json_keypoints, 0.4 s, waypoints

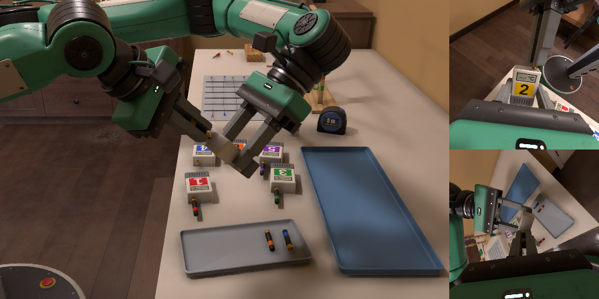R 613 347 234, 6 70 -71, 37 -68 -64, 8. L 630 391 192, -9 -70 -71, -99 12 0, 49. Camera 1109 35 506, -72 52 -46, 58 81 0
{"right": {"points": [605.1, 262.6, 318.9, 607.7, 356.2, 242.6, 618.0, 337.0, 224.6]}, "left": {"points": [640.8, 475.8, 276.9, 596.1, 395.7, 192.1, 664.8, 387.3, 192.0]}}

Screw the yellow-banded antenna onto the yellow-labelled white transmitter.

{"right": {"points": [604.6, 261.4, 318.7, 619.1, 351.6, 240.3, 608.6, 340.1, 227.7]}, "left": {"points": [640.4, 476.0, 276.8, 600.2, 395.1, 192.2, 659.9, 388.2, 191.8]}}
